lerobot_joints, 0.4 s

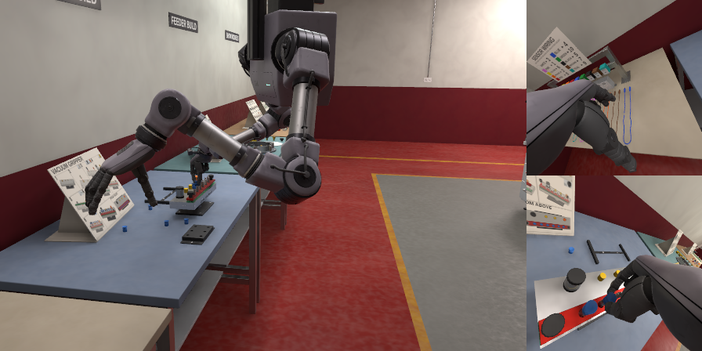R joints -42 35 118 -11 -78 104, 214 -494 143, 0 0 -100, 22 -97 0, 4, tips 14 33 124, 21 59 126, 5 44 63, -12 43 56, -28 40 51. L joints 10 30 120 26 -90 14, 498 375 336, 0 0 -100, -100 0 0, 96, tips 15 12 123, 26 -105 124, 5 -106 125, -16 -106 122, -40 -102 103. Torso joints 689. Base. Camera 480 1292 615, -29 -93 -24, -96 29 1
{"right_j1.pos": -42.1, "right_j2.pos": 34.8, "right_j3.pos": 118.1, "right_j4.pos": -11.3, "right_j5.pos": -77.8, "right_j6.pos": 103.6, "right_grip.pos": 4, "right_thumb_x.pos": 14.4, "right_thumb_y.pos": 32.8, "right_thumb_z.pos": 124.2, "right_index_x.pos": 21.5, "right_index_y.pos": 58.9, "right_index_z.pos": 125.7, "right_middle_x.pos": 5.0, "right_middle_y.pos": 44.5, "right_middle_z.pos": 62.7, "right_ring_x.pos": -11.8, "right_ring_y.pos": 43.5, "right_ring_z.pos": 55.6, "right_little_x.pos": -27.7, "right_little_y.pos": 39.9, "right_little_z.pos": 50.6, "left_j1.pos": 10.1, "left_j2.pos": 29.5, "left_j3.pos": 120.0, "left_j4.pos": 26.1, "left_j5.pos": -89.7, "left_j6.pos": 14.3, "left_grip.pos": 100, "left_thumb_x.pos": 15.0, "left_thumb_y.pos": 12.0, "left_thumb_z.pos": 123.1, "left_index_x.pos": 25.9, "left_index_y.pos": -105.5, "left_index_z.pos": 124.4, "left_middle_x.pos": 5.0, "left_middle_y.pos": -106.2, "left_middle_z.pos": 125.3, "left_ring_x.pos": -16.1, "left_ring_y.pos": -106.3, "left_ring_z.pos": 121.7, "left_little_x.pos": -39.7, "left_little_y.pos": -102.0, "left_little_z.pos": 103.2, "t1.pos": 689.2, "forward.pos": 0.0, "left.pos": 0.0, "turn_left.pos": 0.0}

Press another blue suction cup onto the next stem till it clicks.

{"right_j1.pos": -41.6, "right_j2.pos": 33.7, "right_j3.pos": 116.9, "right_j4.pos": -12.1, "right_j5.pos": -76.9, "right_j6.pos": 102.9, "right_grip.pos": 0, "right_thumb_x.pos": 18.3, "right_thumb_y.pos": 48.9, "right_thumb_z.pos": 119.1, "right_index_x.pos": 20.5, "right_index_y.pos": 42.9, "right_index_z.pos": 119.5, "right_middle_x.pos": 5.0, "right_middle_y.pos": 44.5, "right_middle_z.pos": 62.6, "right_ring_x.pos": -11.6, "right_ring_y.pos": 43.6, "right_ring_z.pos": 55.6, "right_little_x.pos": -27.5, "right_little_y.pos": 39.9, "right_little_z.pos": 50.5, "left_j1.pos": 10.1, "left_j2.pos": 29.7, "left_j3.pos": 120.0, "left_j4.pos": 26.2, "left_j5.pos": -89.7, "left_j6.pos": 14.3, "left_grip.pos": 100, "left_thumb_x.pos": 15.0, "left_thumb_y.pos": 11.9, "left_thumb_z.pos": 123.1, "left_index_x.pos": 25.9, "left_index_y.pos": -105.4, "left_index_z.pos": 124.4, "left_middle_x.pos": 5.0, "left_middle_y.pos": -106.2, "left_middle_z.pos": 125.3, "left_ring_x.pos": -16.1, "left_ring_y.pos": -106.3, "left_ring_z.pos": 121.7, "left_little_x.pos": -39.7, "left_little_y.pos": -102.0, "left_little_z.pos": 103.2, "t1.pos": 689.0, "forward.pos": 0.0, "left.pos": 0.1, "turn_left.pos": 0.0}
